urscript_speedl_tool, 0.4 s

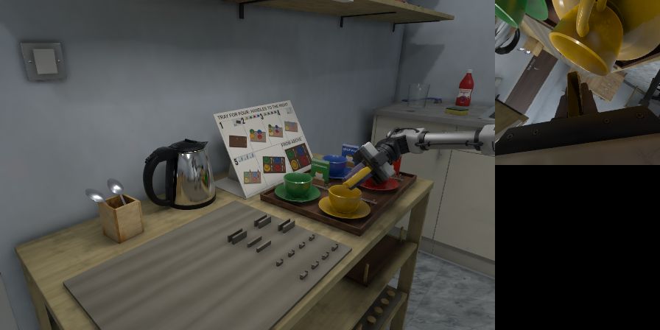R 277 339 802, -78 36 -51, 60 68 -42, 16. Base. Camera 461, 0 34 94, 100 1 0

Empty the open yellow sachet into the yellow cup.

speedl(in_tool([0.010, -0.021, 0.000, 0.01, -0.01, 0.71]), a=5)
rq_move(222)
set_base([0.000, 0.000, 0.000])
